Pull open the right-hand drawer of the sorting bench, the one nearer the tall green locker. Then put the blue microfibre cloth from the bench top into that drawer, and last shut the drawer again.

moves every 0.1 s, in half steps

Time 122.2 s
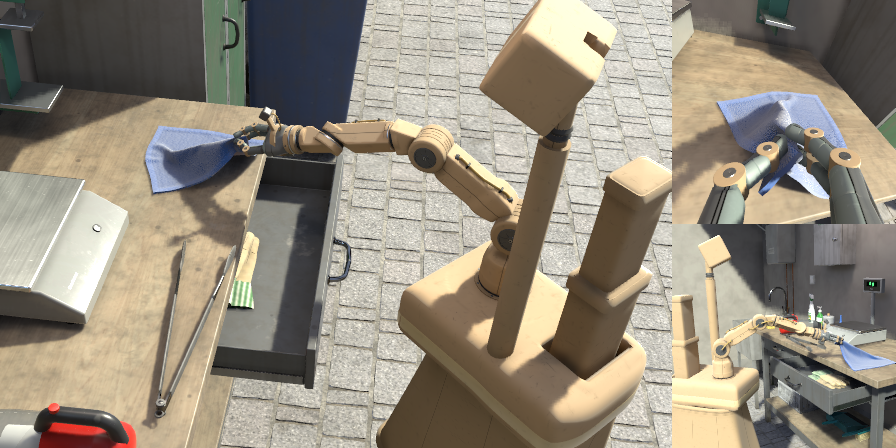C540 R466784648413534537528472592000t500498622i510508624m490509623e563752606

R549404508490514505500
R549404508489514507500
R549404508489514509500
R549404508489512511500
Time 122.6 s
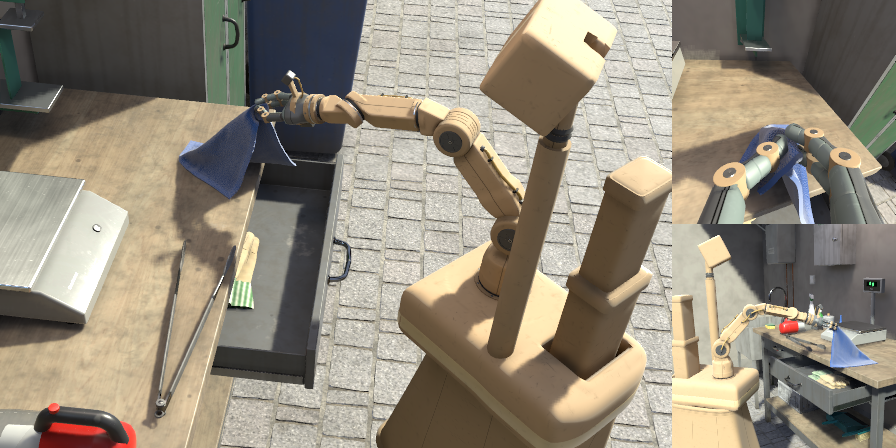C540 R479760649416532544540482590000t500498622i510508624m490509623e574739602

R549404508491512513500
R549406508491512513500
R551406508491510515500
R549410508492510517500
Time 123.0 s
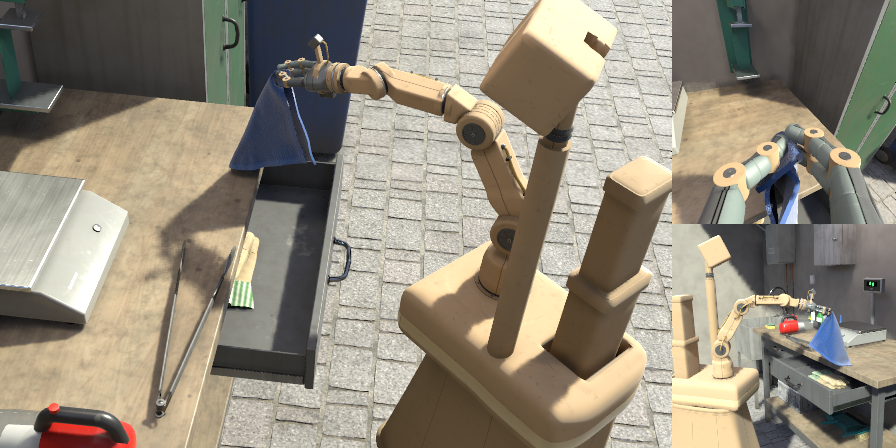C540 R490739650416526549548493587000t500498622i510508624m490509623e583732599

R543418508493508515500
R533438509495506512500
R522462506497504508500
R510482505
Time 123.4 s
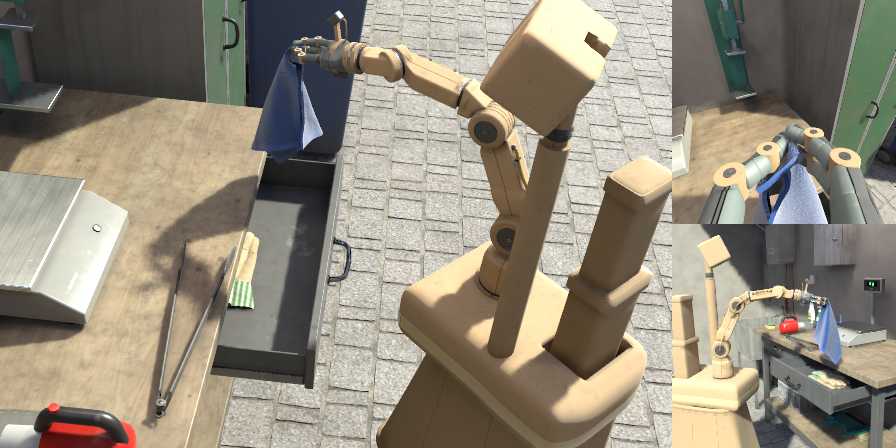C540 R496727651417521551552499585000t500498622i510508624m490509623e588730597

hold
hold
R502500502500500502500
R502500502
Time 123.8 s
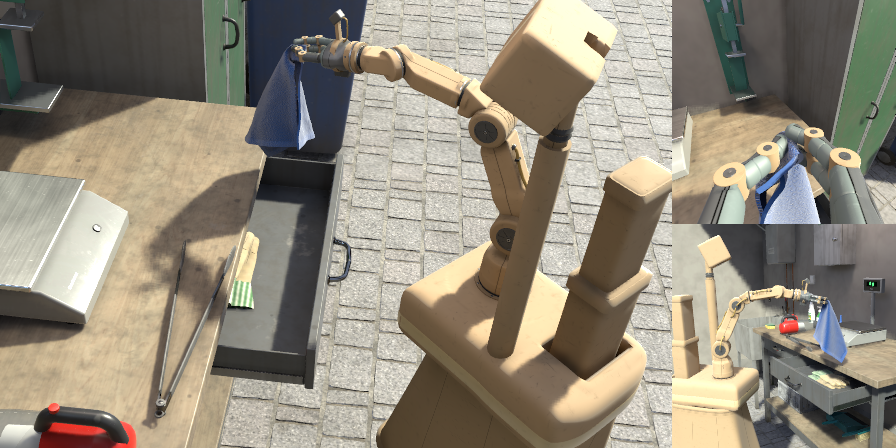C540 R496727651417521551552500585000t500498622i510508624m490509623e588730597

hold
hold
hold
hold
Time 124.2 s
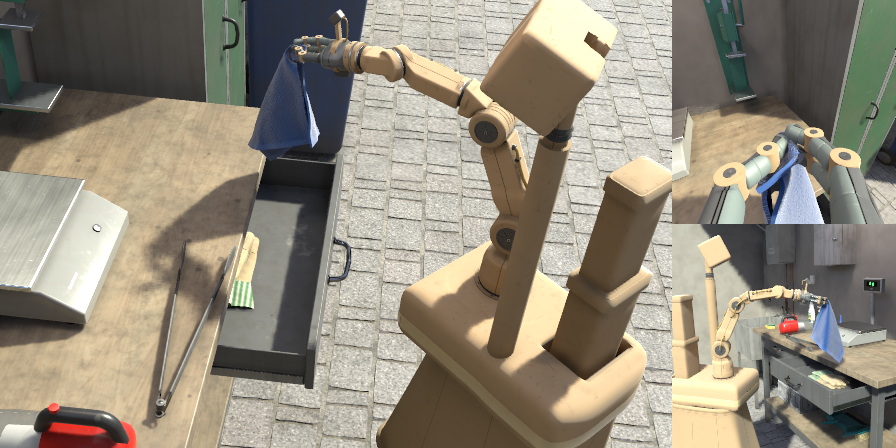C540 R496727651417520551552500585000t500498622i510508624m490509623e588730597

R500500504m500476486
hold
hold
hold
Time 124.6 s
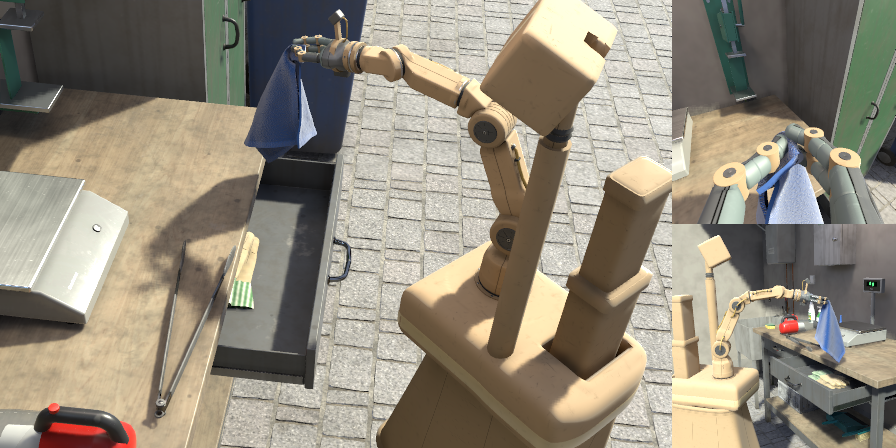C540 R496727651417520551552500585000t500498622i510508624m490509623e588730597

R502502502498500500500
R504516500492498497500
R504532498485496493500
R503550494477494490500
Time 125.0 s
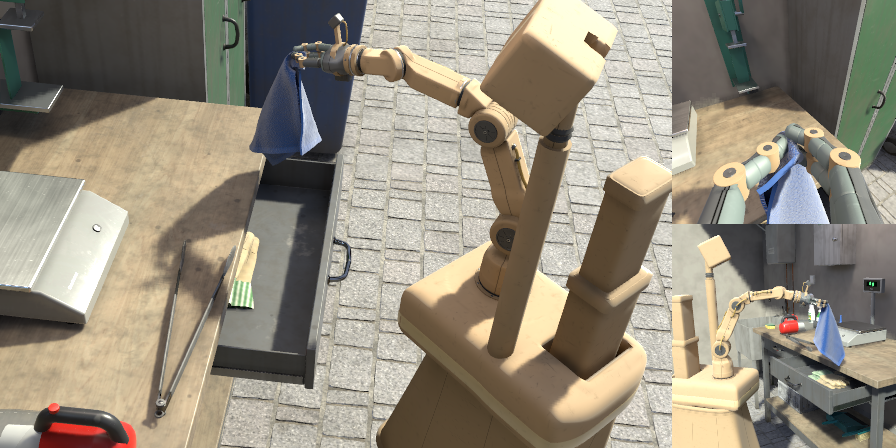C540 R496731650416525549551503586000t500498622i510508624m490509623e588730597

R503564492469492487500
R505570490467492487500
R505572490467492487500
R505572490467492485500
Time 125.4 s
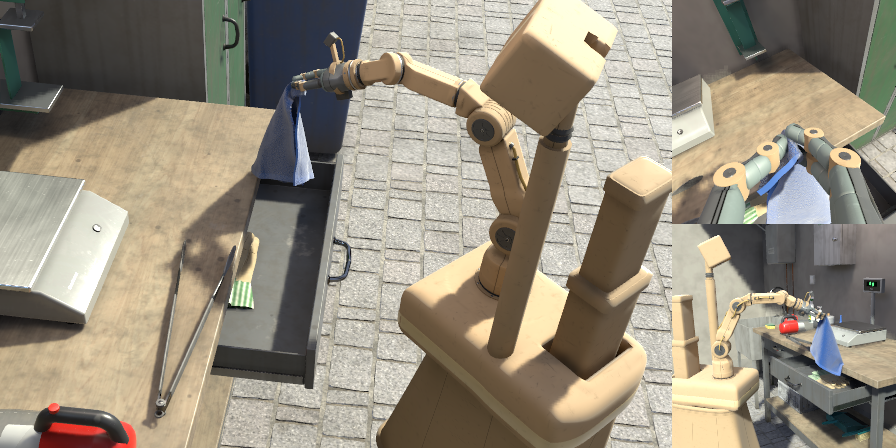C540 R496748647417545534547521586000t500498622i510508624m490509623e588730599

R503572490465492485500
R503572490465492485500
R503574488467492485500
R503576484467492485500
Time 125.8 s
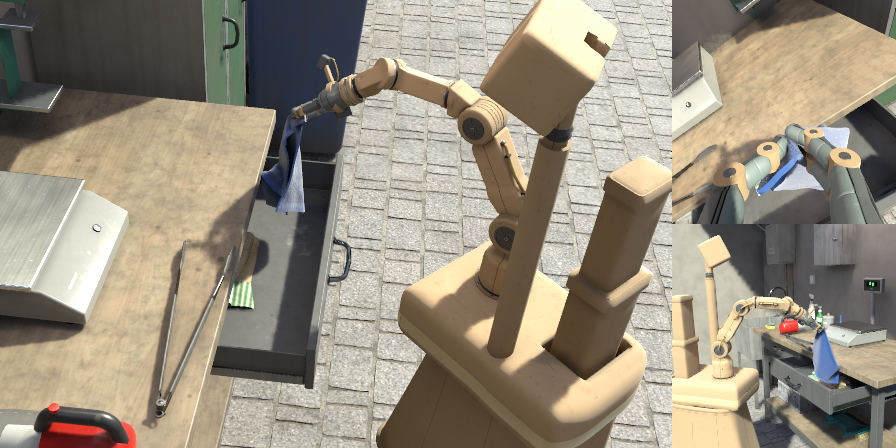C540 R497765644422560515545538581000t500498622i510508624m490509623e585733603

R502578480467494483500
R500582474467496483500
R499584470467496483500
R495586463467498483500
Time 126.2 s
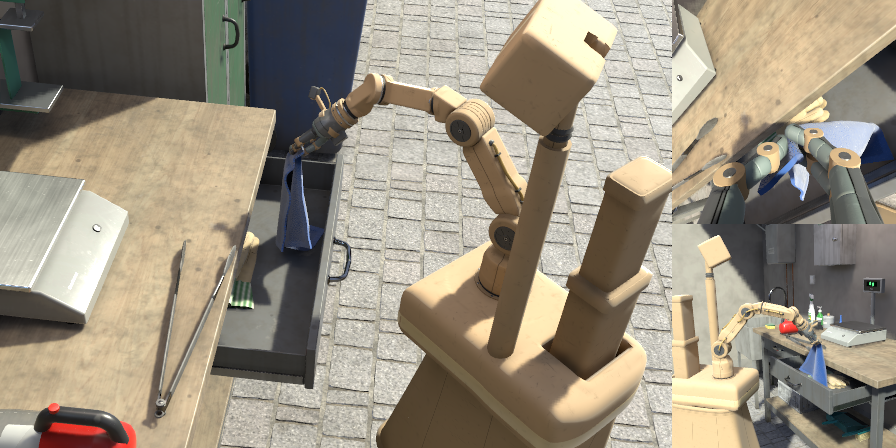C540 R497781638428570499547549573000t500499622i510508624m490509623e580737607

R494588457468500481500t500530476
R494588451470502481500
R494586449471502481500
R495582447473502482500
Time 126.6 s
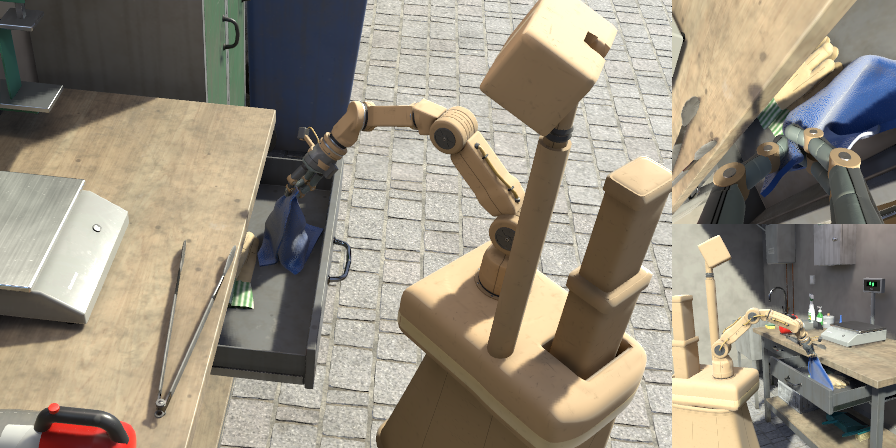C540 R495800627438577482555558560000t500499622i510508624m490509623e573743609

R493578445475502482500
R491574443477502484500
R491570439479502486500
R491564437483504486500
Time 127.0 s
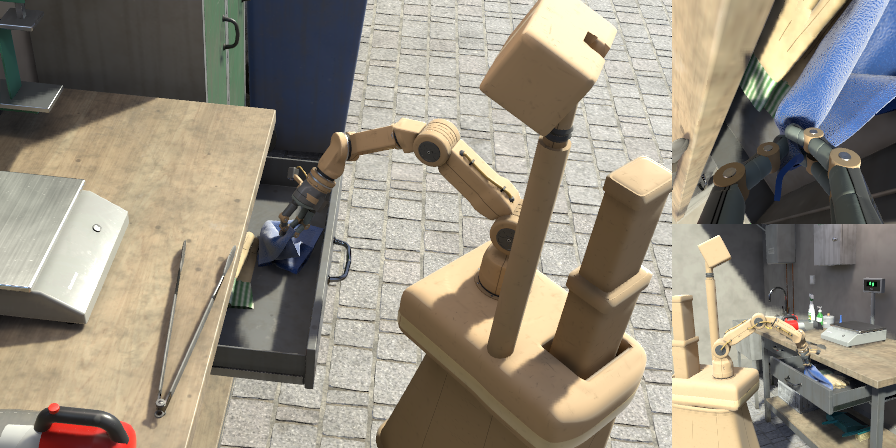C540 R493817614448580470563560549000t500499622i510508624m490509623e566750609

R491558437485504487500
R491554437487502487500
R492552435489502487500
R492550435489502487500
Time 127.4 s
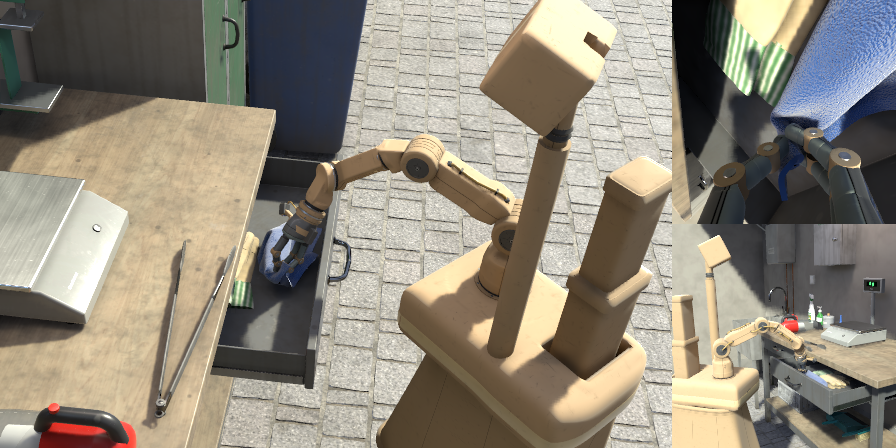C540 R490831598456582463571557541000t500499622i510508624m490509623e560757604

R491548437489502489500
R492538449491502491500
R495526465495502494500
R499514484
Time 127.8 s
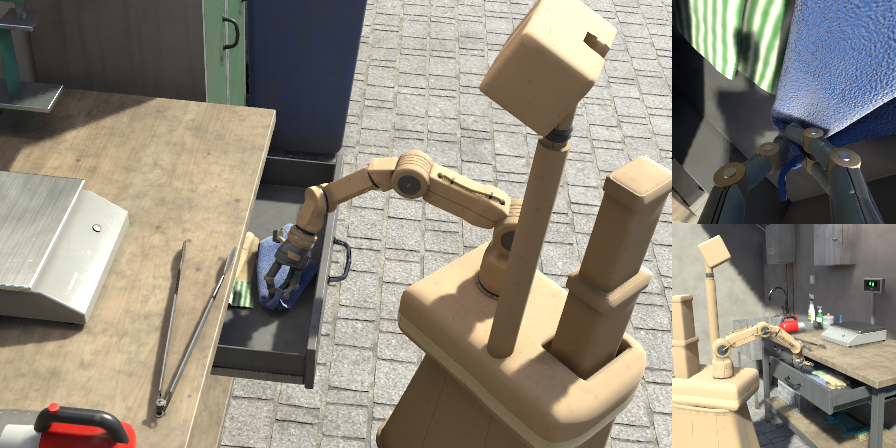C540 R489839587461582459575555537000t500499622i510508624m490509623e555764600

hold
hold
hold
hold
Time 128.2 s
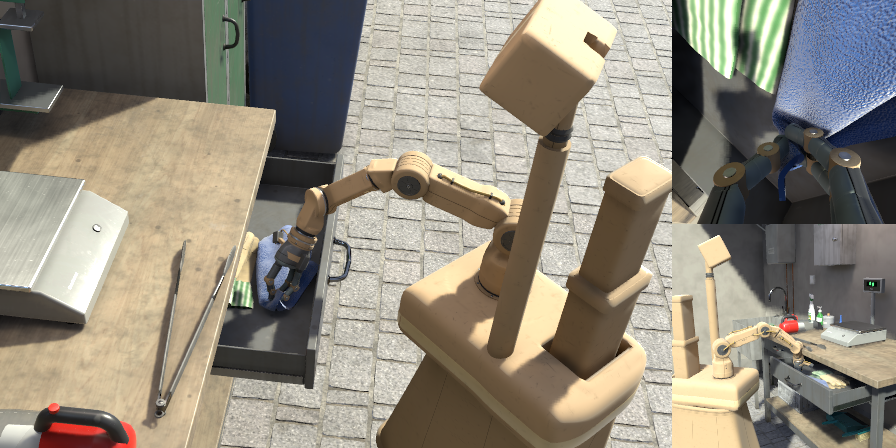C540 R489839587460582459575555537000t500499622i510508624m490509623e555764600

hold
R500498500
hold
hold
hold
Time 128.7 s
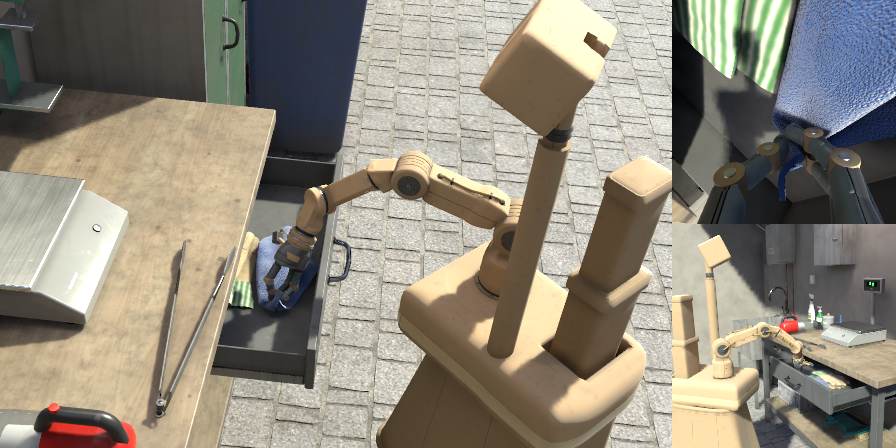C540 R489839587460582459575555537000t500499622i510508624m490509623e555764600

R502496500t500526480i500477486m500479488
R502494500t500507493i500492494m500493495
R502494502t500483500i500512499m500510500
R502494502t500474501i500519500m500517501
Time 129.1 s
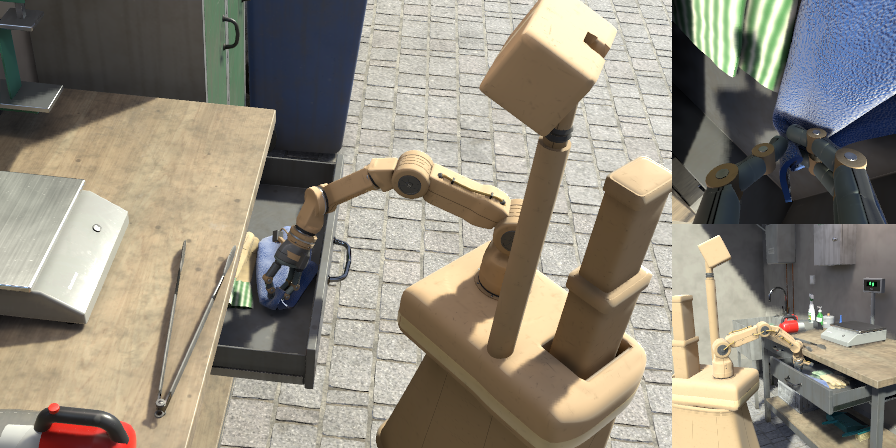C540 R489838587460582459575555537006t500492621i510511622m490513622e555763600

R502494502t500472501i500521500m500519501
R502492500t500484500i500513500m500512500
R502486500t500495500i500505500m500504500
R502474500498502498500i500500501
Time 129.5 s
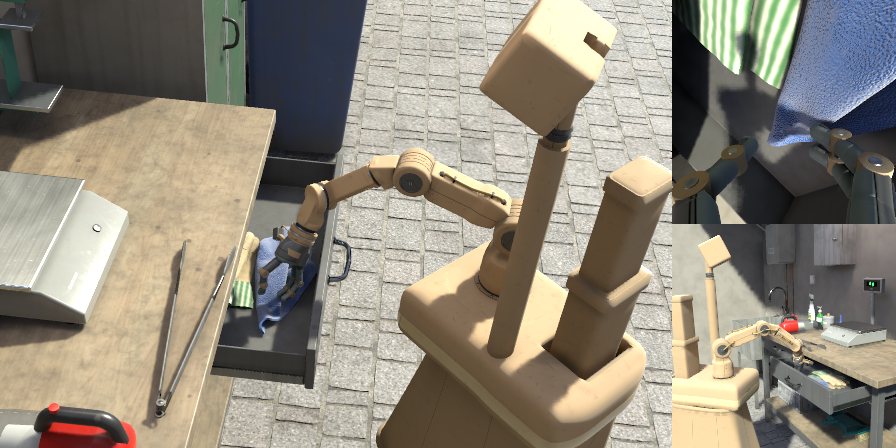C540 R489835587461582459575555537041t500472622i510527623m490527623e556762599

R504448500498504496500i500499500
R506424501498506496500
R514412499496508496500
R526414496495510494500
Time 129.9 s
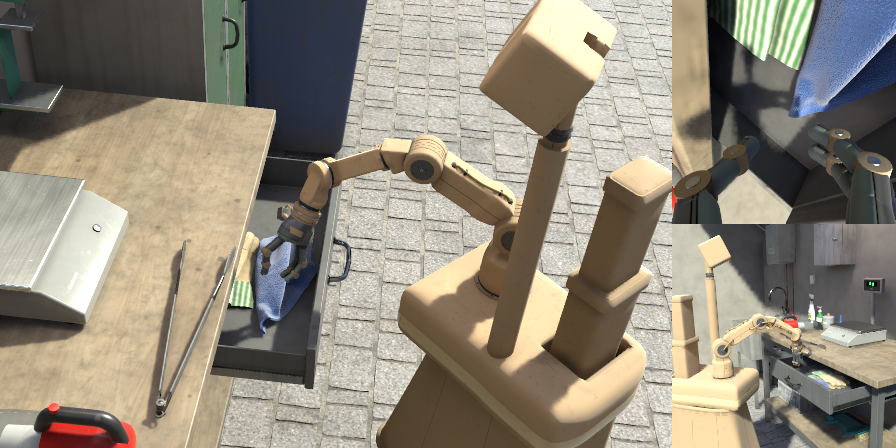C540 R491819587461583459579553531040t500472622i510526623m490527623e560753598

R555438487495512490500
R584466479495514490500
R599486474495514490500
R605498473495514488500
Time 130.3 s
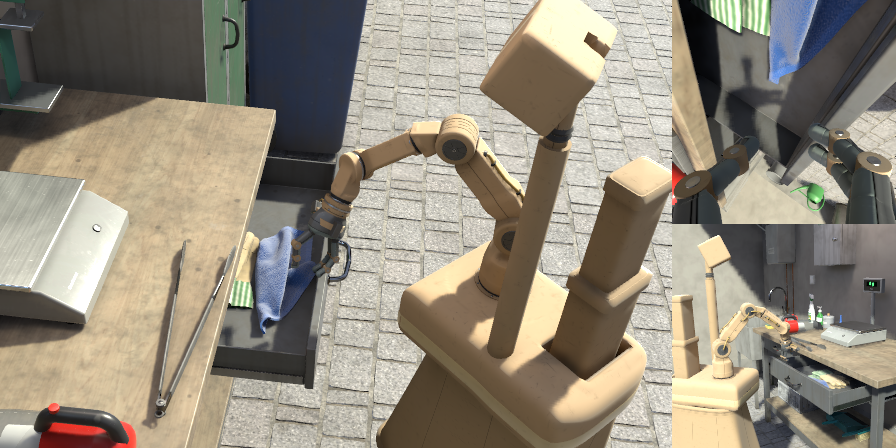C540 R509812582463584461585548521040t500472622i510526623m490527623e573738595

R603510475495514488500
R592526478495512490500
R562556483495510494500
R529580492494510495500
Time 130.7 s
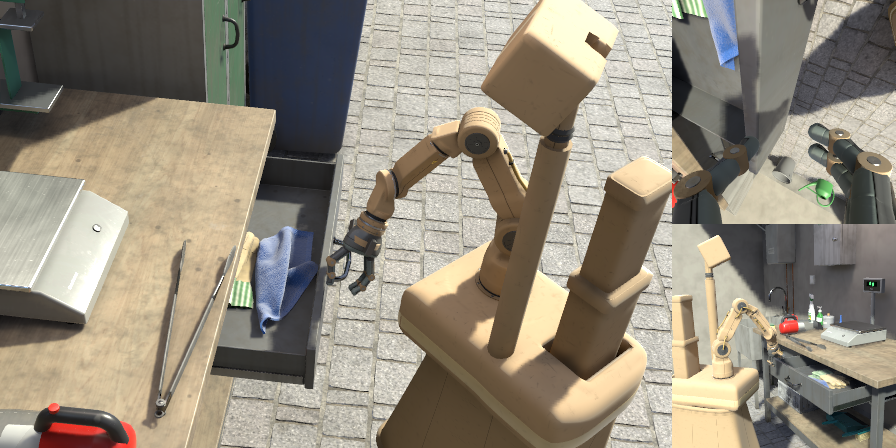C540 R525820577463584461589544510040t500472622i510526623m490527623e581732592

R510572501494506497500
R504550504498504500500
R502526504
hold
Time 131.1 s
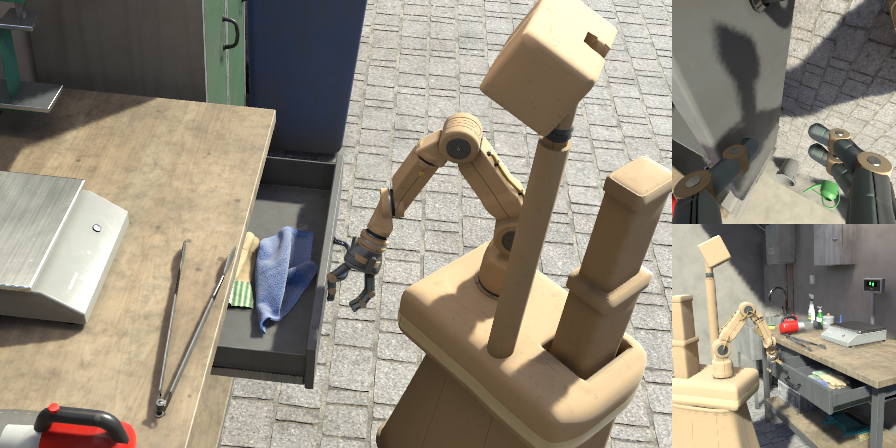C540 R525830577462584461590544507040t500472622i510526623m490527623e574737594

hold
R502500502
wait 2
R484502503500502504500t500503500i500498500m500497500
R468506503499502510500t500508500i500492500m500491500
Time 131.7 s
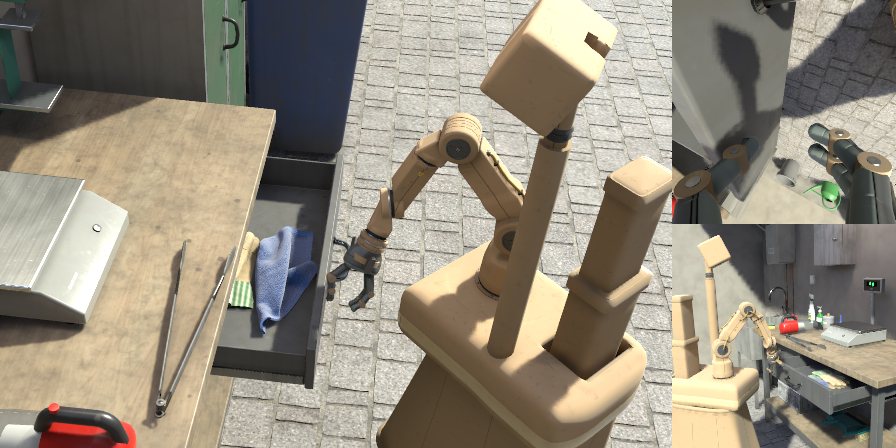C540 R525830577462584461590544507039t500473622i510526623m490527623e573737594

R457508504501502514500t500512500i500488500m500488500
R443512507503504516500t500510501i500488500m500488500
R429518508502504518500t500502501i500489500
R419522509502504522500t500502501i500495500m500494500
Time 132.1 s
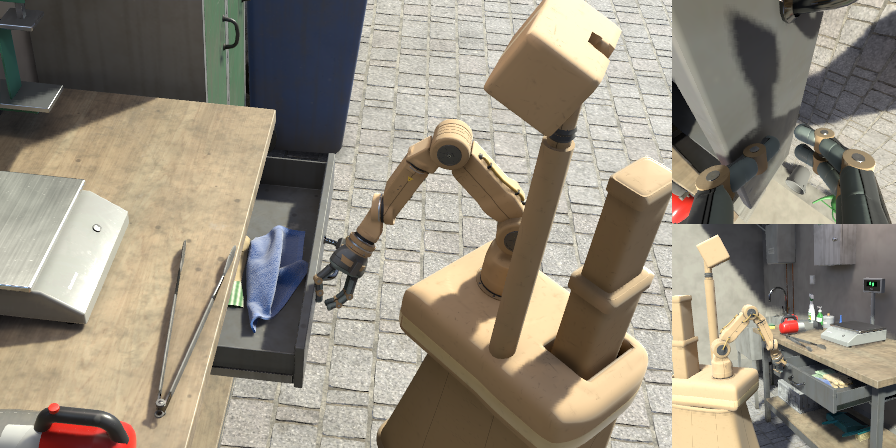C540 R513831578450578463583556506010t500490621i510514623m490514623e568742594

R415522509504506526500t500499501i500499500m500498500
R415520509504506528500t500505498i500496498m500495498
R417520509504504528500t500510496i500491497m500490496
R417520509504504528500t500509496i500490496m500489496
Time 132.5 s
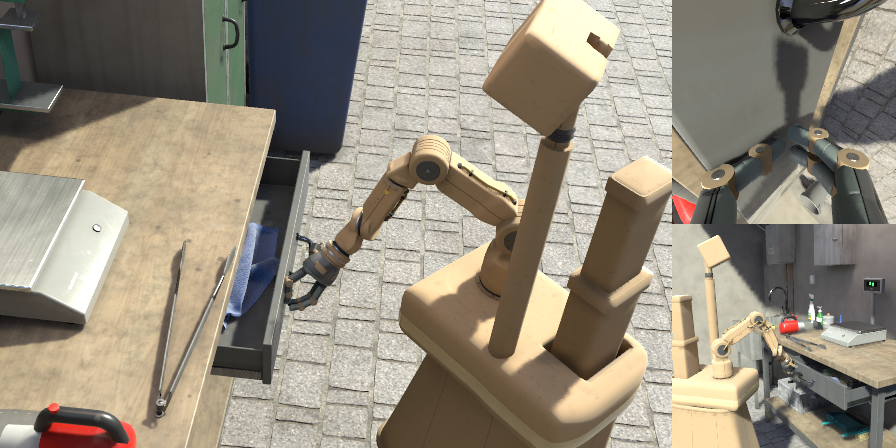C540 R495836580433567467569572506000t500496619i510509622m490508622e560752594

R419520509504506526500t500505498m500493497
R417518509504506526500t500490505i500503502m500504502
R419518509506504527500i500505504
R423516509506502525500i500506505
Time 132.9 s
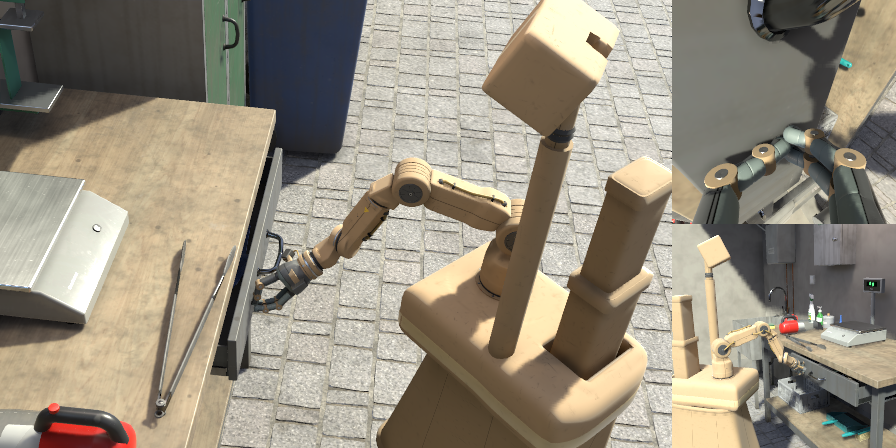C540 R478839582420553472554584506000t500497619i510508622m490507622e553766594

R431512508504502520500t500490504i500502502
R437508509505502516500t500489504
R449506508t500489504i500499499
R457502506t500488505
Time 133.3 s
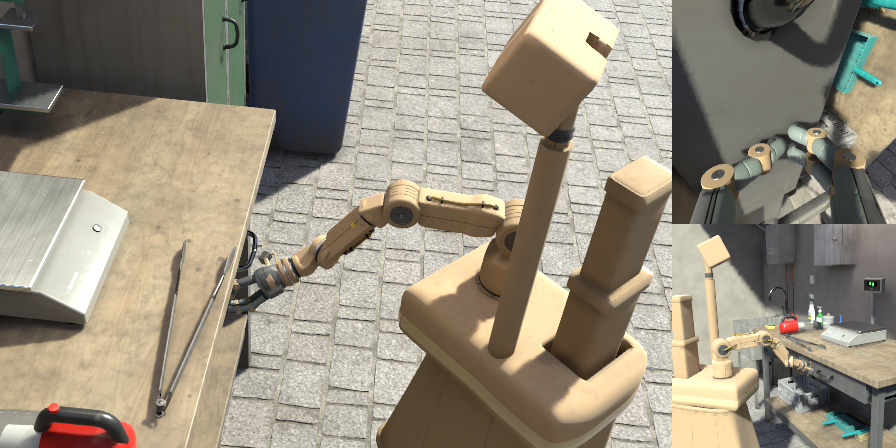C540 R465841583414544474544590509001t500494620i510510624m490509623e551778593

R464500503t500489505
R470500503t500488505
R484498505t500489504
hold
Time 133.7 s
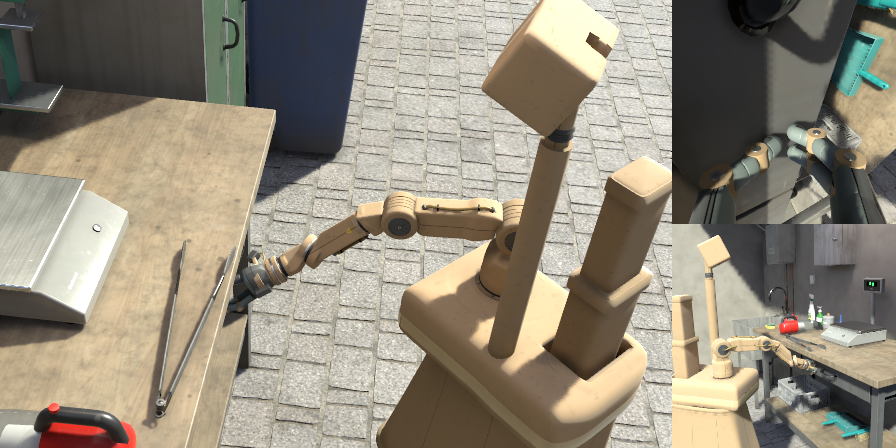C540 R460841583414544474543590509004t500491621i510509623m490509623e551785593

R494500505t500489504
Rt500488504
hold
R498500504t500484504i500503500m500503500
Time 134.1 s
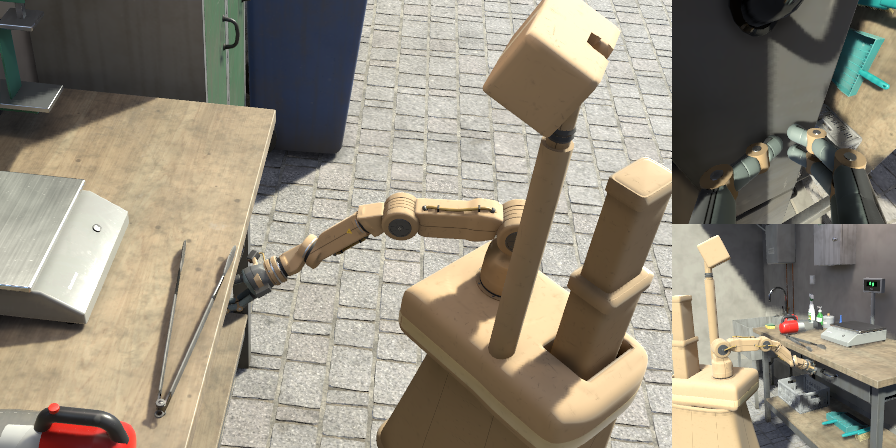C540 R460841583414544474543590509003t500492621i510509623m490509623e551785593

R514500501500500500500t500477503i500508500m500509500
R536496499t500469501i500514500m500514500
R560492497t500466498i500517500m500517500
R581492495t500482497i500519500m500519500
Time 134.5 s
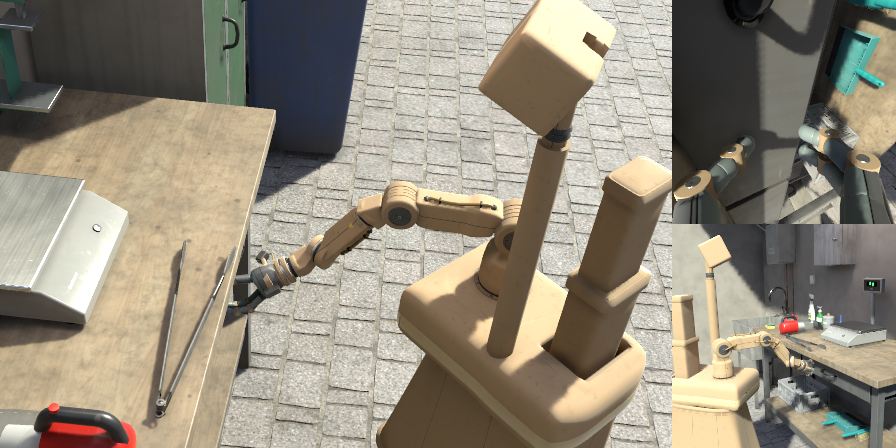C540 R466841583414544474543590509043t500464623i510521623m490521623e551776593

R585492495500500500500t500493499i500519500m500519500
R577494495t500496500i500519500m500519500
R561496495i500514500m500514500
R542496498
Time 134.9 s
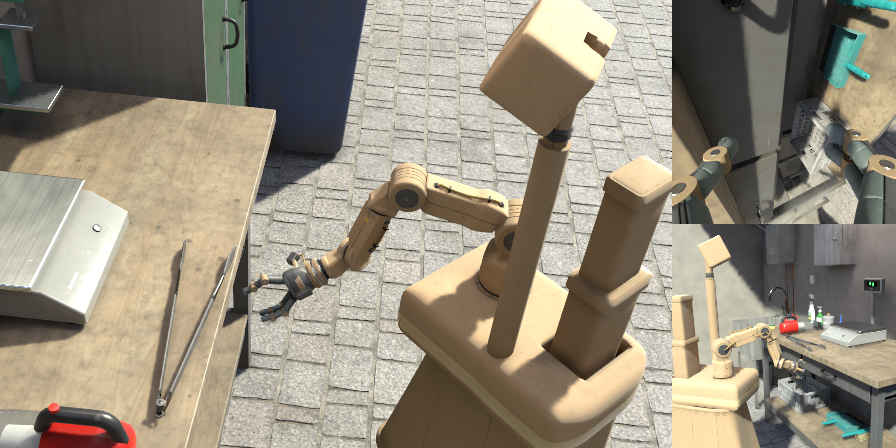C540 R482839581414544475543590509074t500454622i510542624m490542623e553766593

R522498500
hold
hold
hold
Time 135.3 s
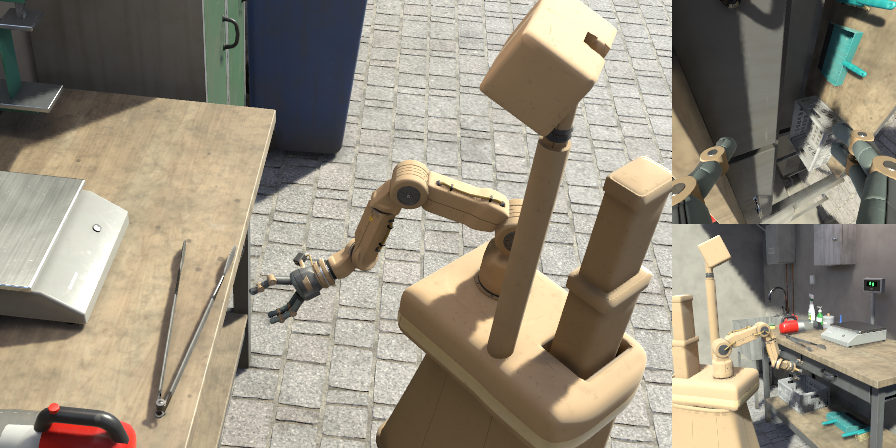C540 R485839581414544474543590509078t500453622i510546623m490546623e554765593

hold
hold
hold
hold
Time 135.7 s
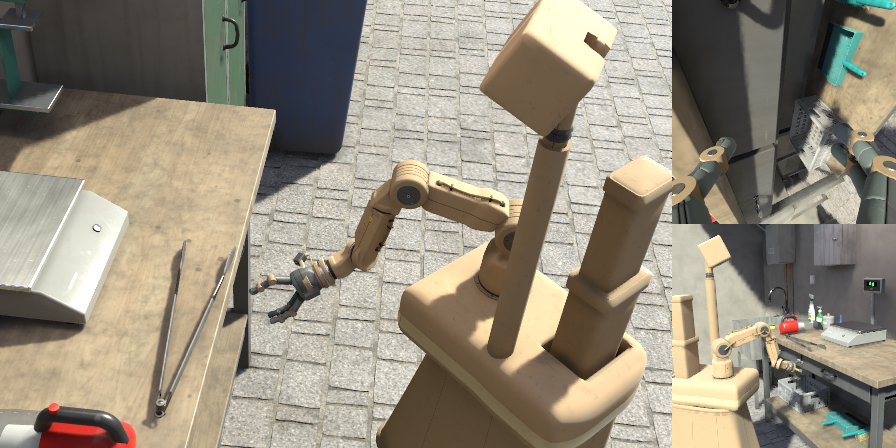C540 R485839581414544474543590509078t500453622i510546623m490546623e554765593

hold
hold
hold
hold
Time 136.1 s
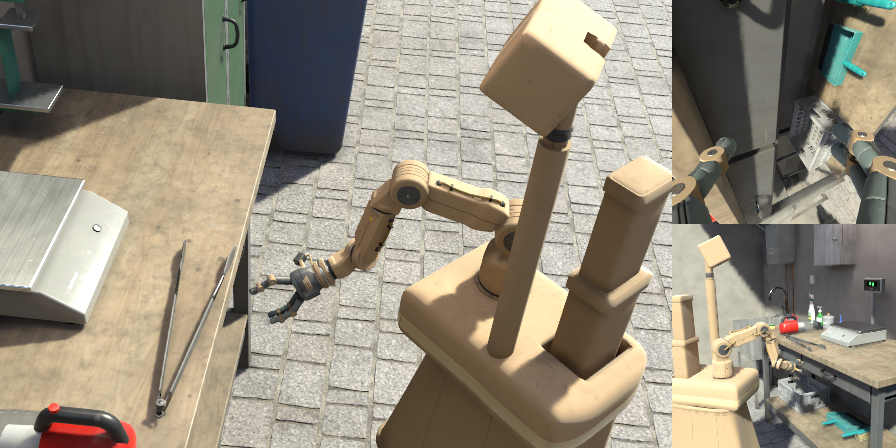C540 R485839581414544474543590509078t500453622i510546623m490546623e554765593

done
